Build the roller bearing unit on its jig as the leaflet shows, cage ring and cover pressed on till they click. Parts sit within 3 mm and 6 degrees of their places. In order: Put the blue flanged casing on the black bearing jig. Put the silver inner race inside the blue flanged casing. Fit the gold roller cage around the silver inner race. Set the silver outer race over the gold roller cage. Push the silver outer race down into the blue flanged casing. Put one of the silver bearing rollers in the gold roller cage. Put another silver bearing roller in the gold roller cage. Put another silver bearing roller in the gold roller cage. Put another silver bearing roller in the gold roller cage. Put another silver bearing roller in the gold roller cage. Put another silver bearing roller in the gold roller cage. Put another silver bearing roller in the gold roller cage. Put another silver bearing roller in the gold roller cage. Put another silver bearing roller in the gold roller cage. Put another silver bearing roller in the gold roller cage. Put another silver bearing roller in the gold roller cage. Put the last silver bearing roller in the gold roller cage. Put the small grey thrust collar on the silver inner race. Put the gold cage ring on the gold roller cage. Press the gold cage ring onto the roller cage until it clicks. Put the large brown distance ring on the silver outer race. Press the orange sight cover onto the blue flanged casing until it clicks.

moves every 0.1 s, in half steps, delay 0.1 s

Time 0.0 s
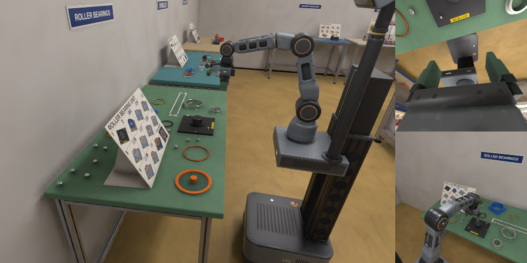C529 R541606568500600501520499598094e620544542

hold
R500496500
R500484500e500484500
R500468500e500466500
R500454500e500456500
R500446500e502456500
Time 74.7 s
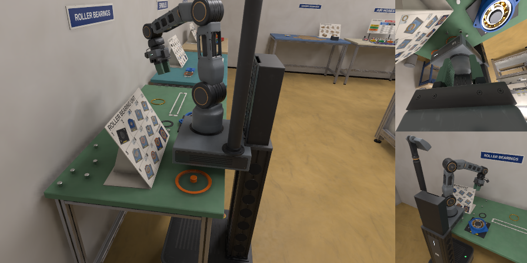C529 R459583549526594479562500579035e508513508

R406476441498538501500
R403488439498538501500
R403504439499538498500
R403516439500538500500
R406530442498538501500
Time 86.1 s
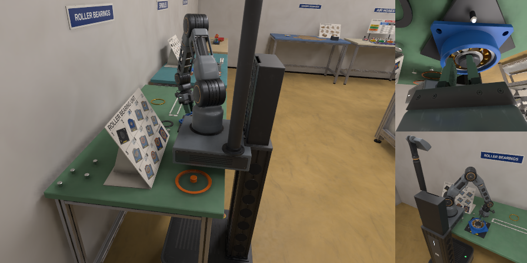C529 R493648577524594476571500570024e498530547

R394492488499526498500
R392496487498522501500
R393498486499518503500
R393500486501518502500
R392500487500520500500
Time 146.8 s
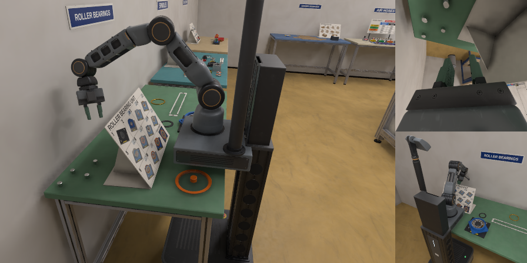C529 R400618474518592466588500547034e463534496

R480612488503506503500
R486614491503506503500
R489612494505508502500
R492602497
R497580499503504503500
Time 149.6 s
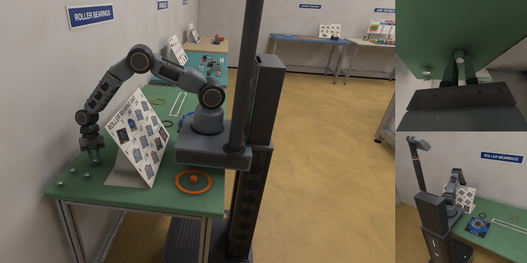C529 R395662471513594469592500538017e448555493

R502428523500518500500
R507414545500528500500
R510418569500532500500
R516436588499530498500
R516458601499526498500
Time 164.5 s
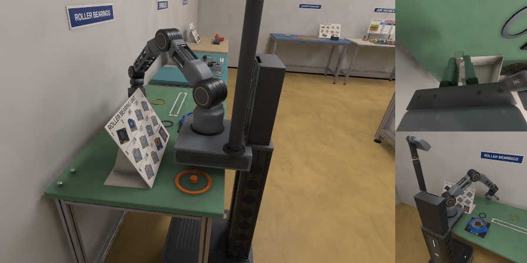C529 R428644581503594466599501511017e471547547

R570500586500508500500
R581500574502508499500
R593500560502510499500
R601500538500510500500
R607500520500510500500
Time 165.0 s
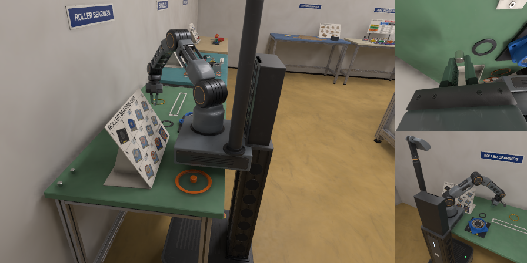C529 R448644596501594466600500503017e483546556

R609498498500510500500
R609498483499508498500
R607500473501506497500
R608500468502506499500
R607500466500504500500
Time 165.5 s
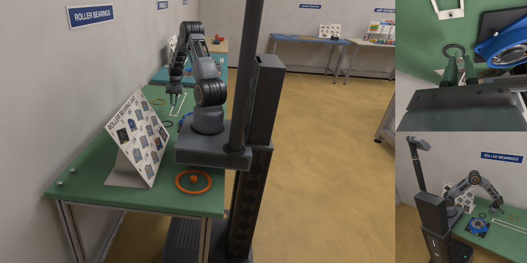C529 R477644592498594466600500496017e498536554

R607502466499504498500
R605506467499504498500
R602508469499506498500
R584512473500506500500
R561514480500506500500
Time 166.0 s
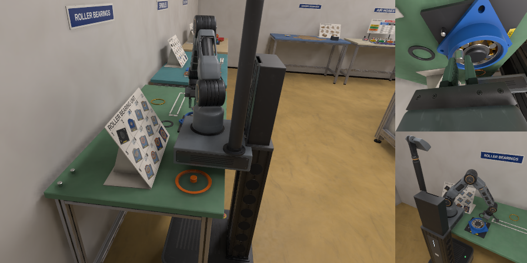C529 R506646583496594466600501490017e511531551

R532514489499504498500
R514512497
hold
hold
hold
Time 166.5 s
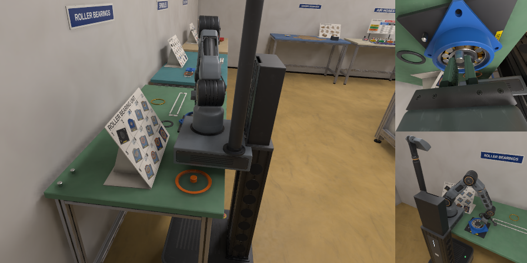C529 R508648582496594466599500489017e513531552

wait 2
R499508498
R501518497
R501522497
R500520500
R500518500
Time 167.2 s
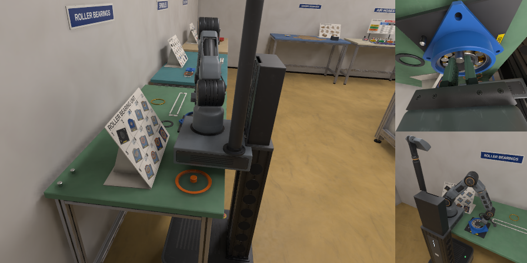C529 R509653582496594466599500489017e513534555

R500518500
hold
hold
hold
R500500500
R500500500500502500510
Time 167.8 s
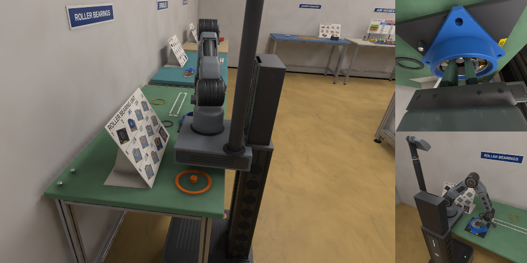C529 R509654582496594466599500489017e513535556

R500500500500502500507
R500500500500500500500
hold
R500498500
R498482501
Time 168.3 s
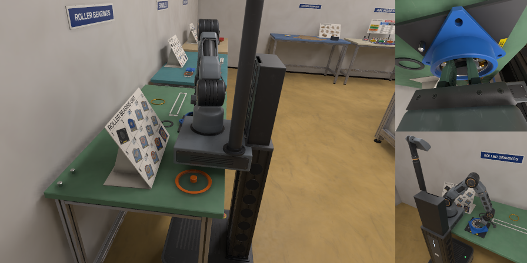C529 R509654582496594466599500488024e513535556

R489468504498500501500
R457470517
R423482533496500500511
R400494541496500500500
R396500541496500501500
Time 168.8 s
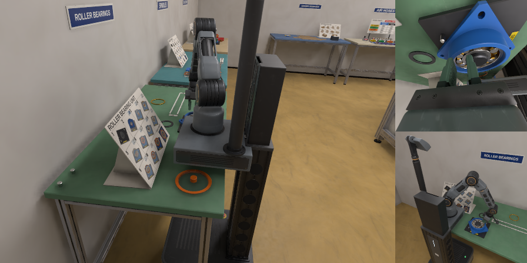C529 R495649588496593464599499488025e506535556

R396500541496500501500
R397502543496500501500
R397502543496500501500
R396502541494502502500
R393502534494502502500
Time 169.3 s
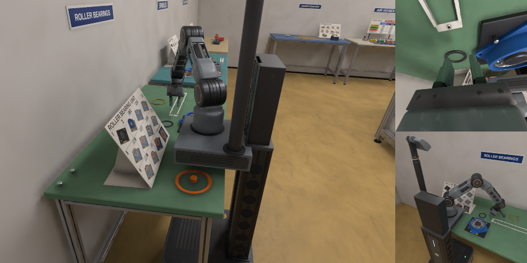C529 R467649599496592460599500488035e492546561

R390504522494500502500
R389504503494500502500
R391504485492500501500
R397504463492500501500
R403504446494502502500
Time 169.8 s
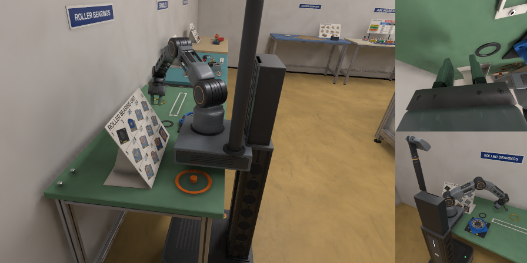C529 R439649598495589454599499489035e478559561

R413502431494502502500
R421502419494500502500
R430504414494500502500
R436502409494500502500
R443502404
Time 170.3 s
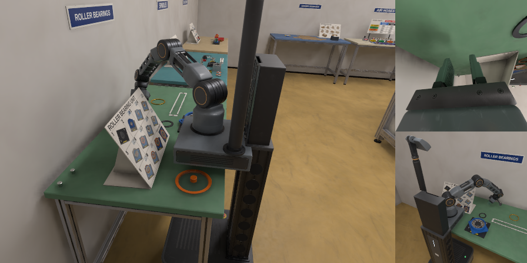C529 R418650577494586450599500488035e468558552

R448504400496500500500
R452502399496500500500
R455502397496502500500
R459502396496502501500
R463502394496500501500
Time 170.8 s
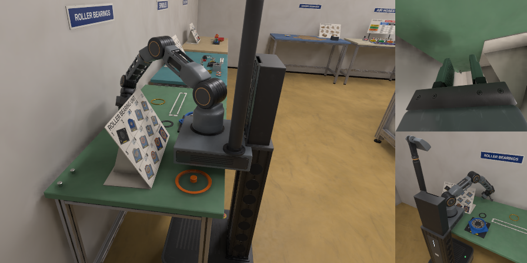C529 R404651547493585447599500488035e460553540

R465504394496500501500
R465502394494500502500
R467502395
R469502394496500500500
R468502392496500500500
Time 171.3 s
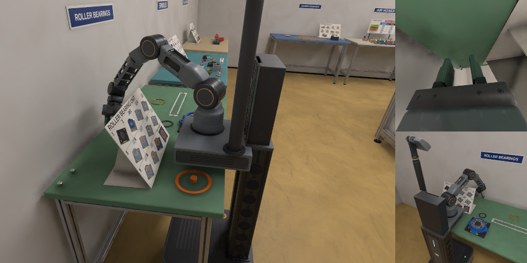C529 R396652522493583444599500488035e454551527

R466504393494500500500
R467504395
R466502393496500501500
R466502393496502501500
R467502395494502502500
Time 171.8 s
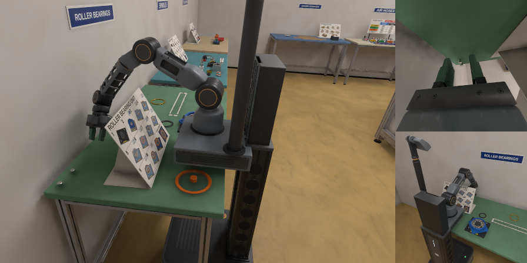C529 R387653493493581441599500488035e449553512

R467502395494500502500
R466504393496500500500
R465504394496500500500
R467506399496500501500
R474506418496500501500
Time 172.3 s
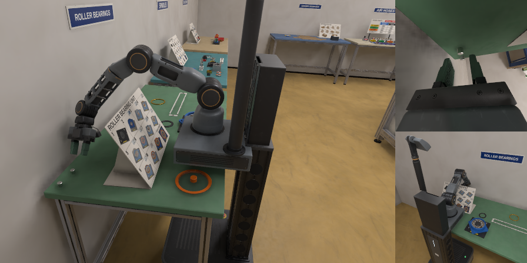C529 R378654465492578438599500488035e445559498

R480506439
R489506466496502501500
R494506485
R499504496
hold
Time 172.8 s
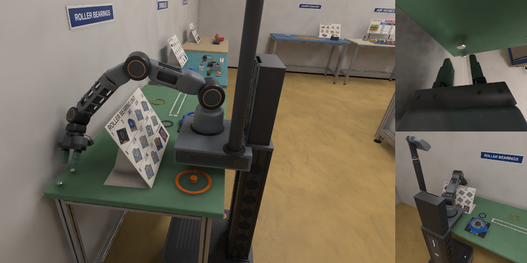C529 R375655455492577437599500487035e444563493

hold
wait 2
R503510497
R506518493500498500500
R505524491
R504522494500498500492
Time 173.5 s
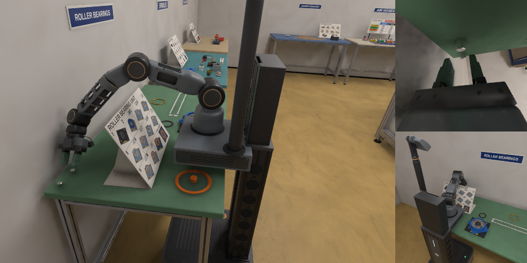C529 R376658454492577436599500488035e443565493

R503522497
R502516499
R500510500
hold
hold
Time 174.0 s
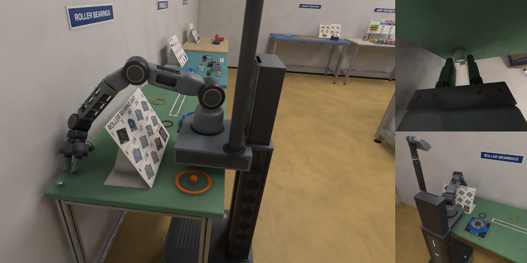C529 R376662454492577436599500488027e442568492

R500500500500500500481
hold
hold
hold
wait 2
R500480500
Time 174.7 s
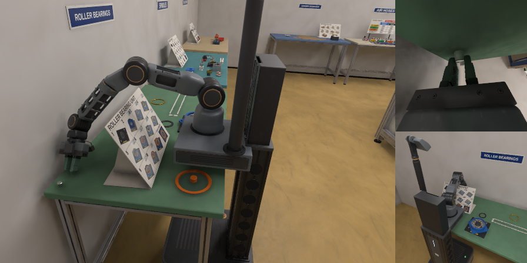C529 R376662454492577436599500488017e442568492

R500454500
R503422501
R503402501
R501390504
R504388505
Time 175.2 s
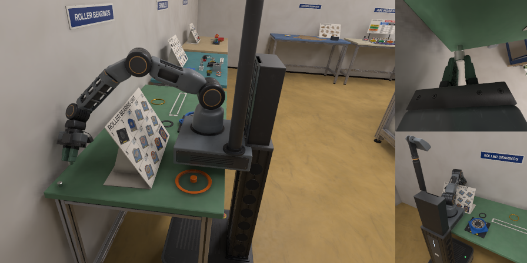C529 R376642454492577437599501488017e448554493

R507386506
R509388507
R516392513
R523400519499498498500
R534422525498488501500
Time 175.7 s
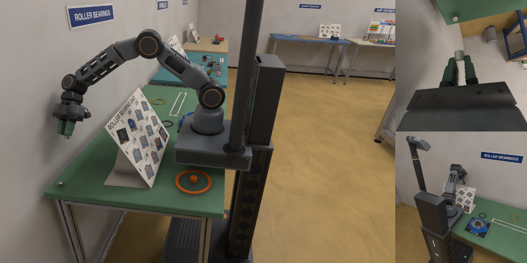C529 R380613457492577436599500488017e459538496

R544444534498478501500
R559452546499474498500
R572448558499474498500
R579446564500474500500
R579446564500474500500
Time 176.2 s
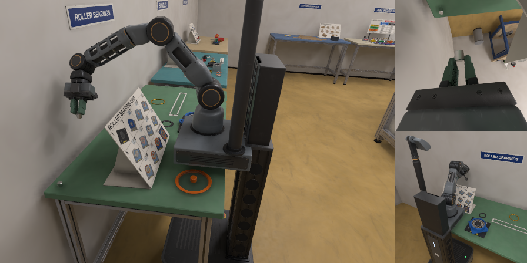C529 R395600468504576436600501507017e471527501

R579446564500474500500
R581446565499474498500
R581448565501474497500
R581450565502474499500
R582454567500472500500
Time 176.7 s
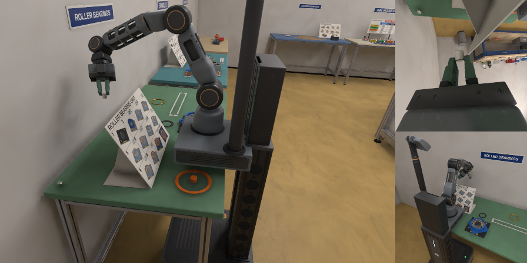C529 R418584487520577439595501531017e487519505

R585458570499472498500
R585466570499472498500
R586472571500472500500
R589480573500470500500
R589486574499470498500
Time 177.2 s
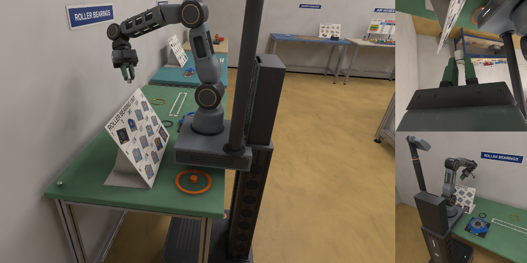C529 R439576503532577445586501551017e501514506

R589496574499470498500
R590504576502470499500
R589512574502470499500
R588518575500470500500
R585526574500472500500
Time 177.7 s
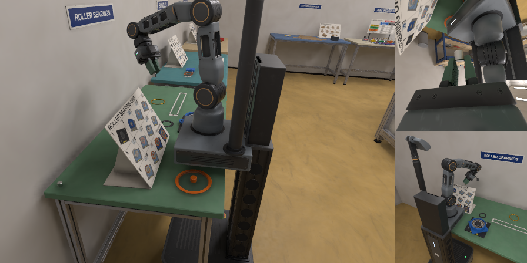C529 R463577522546577455570500572017e510513505

R585534574500472500500
R584542572502472499500
R581546569502472499500
R580550567500472500500
R578554568500474500500
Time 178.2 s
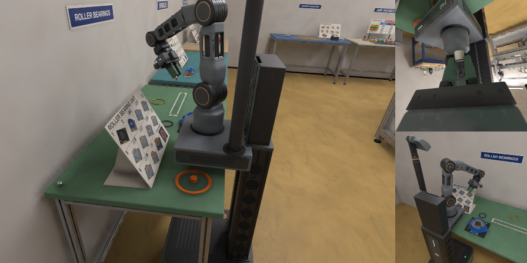C529 R485587541555577467551500586017e513513505

R578556568502474499500
R578556568502472499500
R578556566500472500500
R576556567501474502500
R572554564503474501500
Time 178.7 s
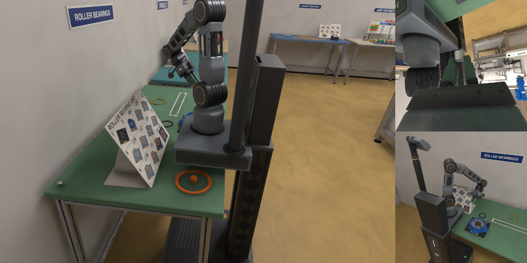C529 R506601558561577480530501595017e511513511

R567556560502474499500
R553570548500478500500
R537588535500484500500
R526604522
R516610513
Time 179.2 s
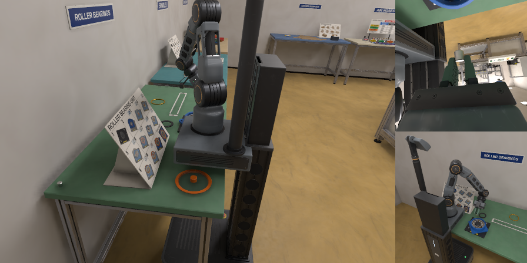C529 R520620571564576491513500599017e507518527

R507610508501498502500
R503604503
R500580500
R500550500
R500524500
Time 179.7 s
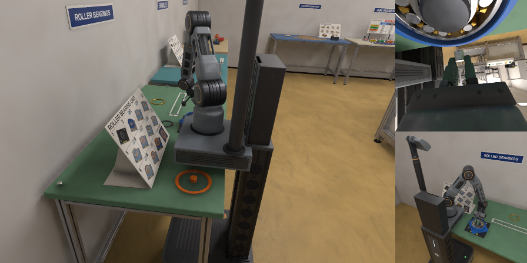C529 R522644572564577492512500599017e500529546

R500512500
hold
hold
hold
hold
hold
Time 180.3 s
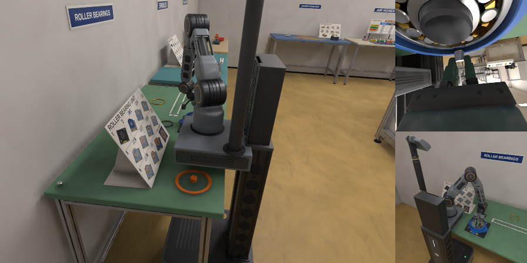C529 R522647572563577492512500599017e500530547

R501510497
R502518495
R503522497
R501520497
R500520500
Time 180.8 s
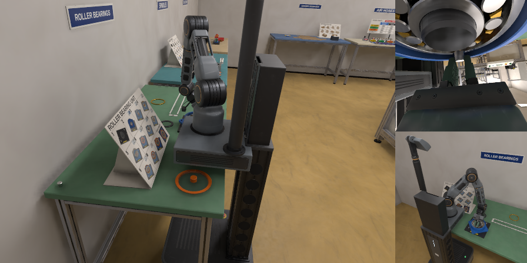C529 R522651572563577492512500599017e499533551

R500518500
R500512500
hold
hold
hold
R500500500500500500510
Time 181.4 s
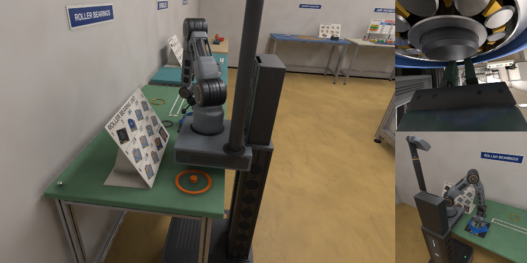C529 R522653572563577492512500599017e498535552

R500500500500500500507
hold
hold
hold
hold
R500492500
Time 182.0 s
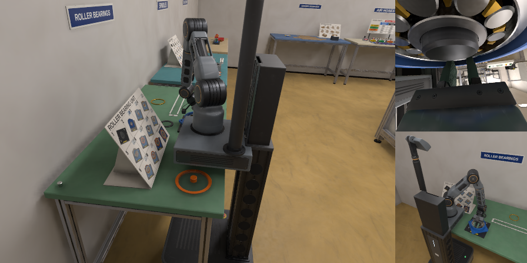C529 R522653572563577492512500599024e498535553

R500478500
R500464500
R500456500
R500464500
R499482498
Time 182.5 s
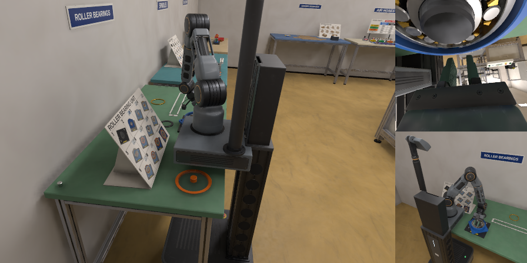C529 R522645572563577493512500599024e501528546

hold
hold
hold
B499500501
B497500506
B494500513
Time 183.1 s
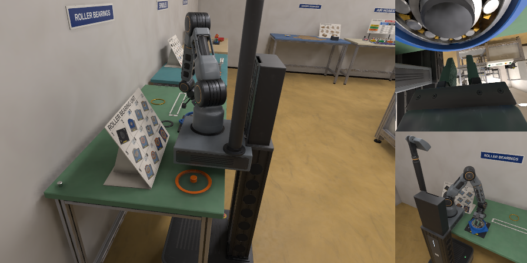C529 R522645571564577493511500599024e501528545

B490500521
B485500528
B482499535
B479499542
B475499547
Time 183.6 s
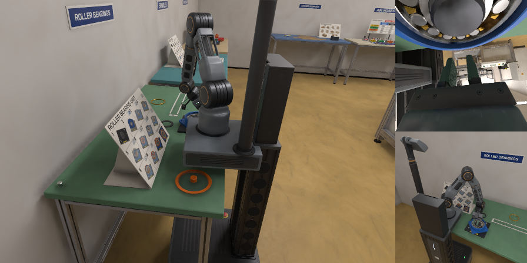C529 R522645569564577500500500600024e504528541

B472499551
B469498557
R498500500 B467498563
B464498567
B462497571
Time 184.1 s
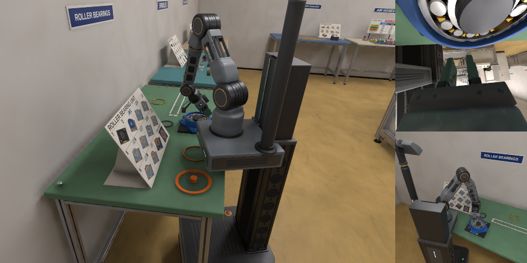C529 R524645565563577513479500598024e512528534

B460497576
B459497578
B457497580
B455496584
B455496585
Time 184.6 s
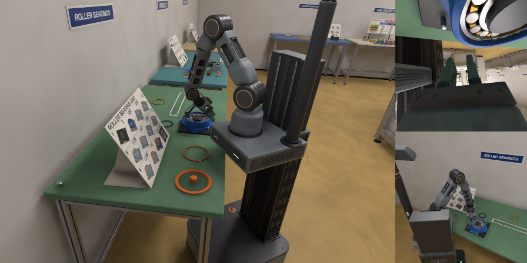C529 R527645561556577531451500587024e525528527

R500500500500498500500 B454496585
B454496584
B454496585
B455496585
B456496584
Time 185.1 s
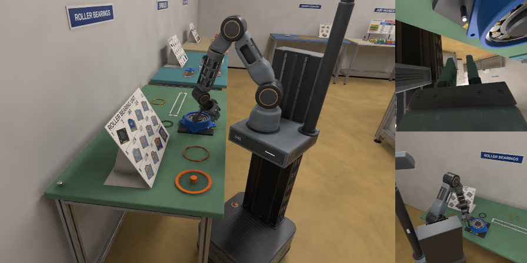C529 R533645557541577549423500564024e541528524

B456496582
B457496579
B459496576
B462497572
B464497567
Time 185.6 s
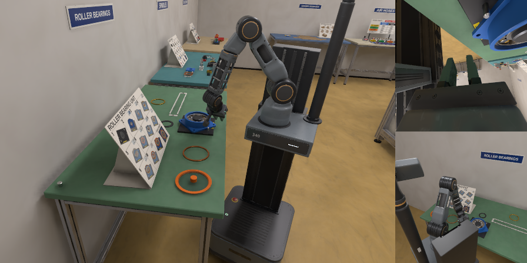C529 R538645555527577558409500542024e556528526

B465497564
B467497560
B471498553
B475498547
B478498541
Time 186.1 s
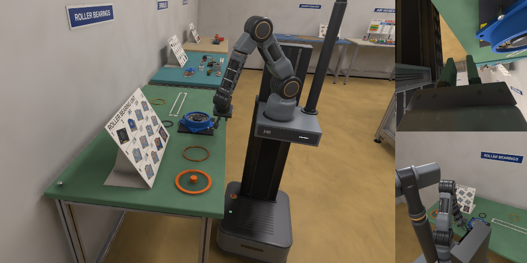C529 R542645555514577562402500521024e566528531

B480498536
R500500500500502500500 B484499528
R498500501 B487499521
B491499516
R501500502 B495499511
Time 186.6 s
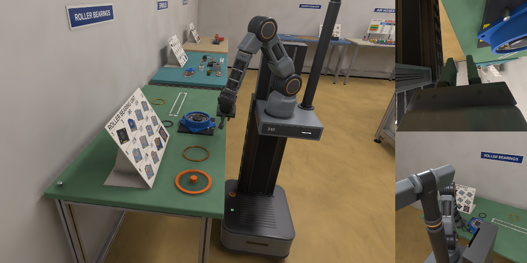C529 R544645556508577563401500512024e570528534

hold
hold
hold
hold
B501500500
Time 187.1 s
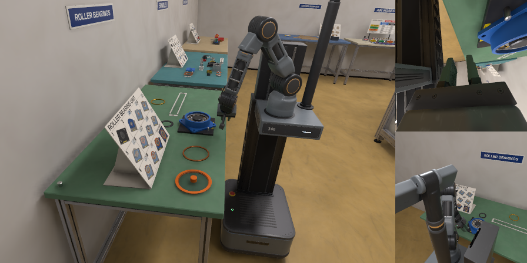C529 R545645556507577564401500512024e571528534

B505500499
B511500499
B519500502
B526500505
B533501507
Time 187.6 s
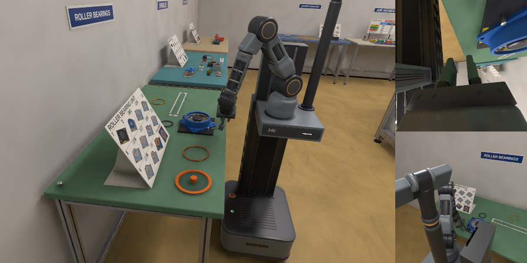C529 R543645550508577563401500513024e569528528

B539501508
B546501507
B552501505
B557501505
B561501504
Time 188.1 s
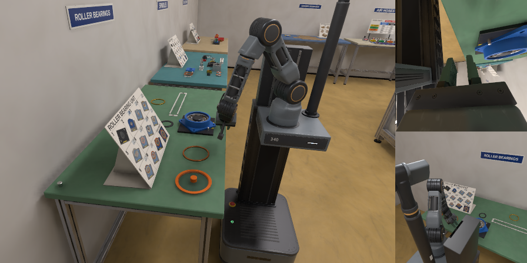C529 R540645524508577563401500512024e566528503

B565502503
B568502503
B571502501
B574501499
B574501498
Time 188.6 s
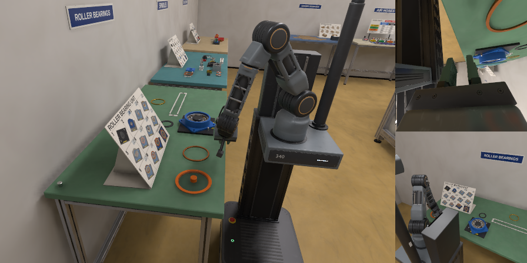C529 R536645487507577564401500511024e562528466

B574501498
B573501498
B572501498
B571501498
B568501498
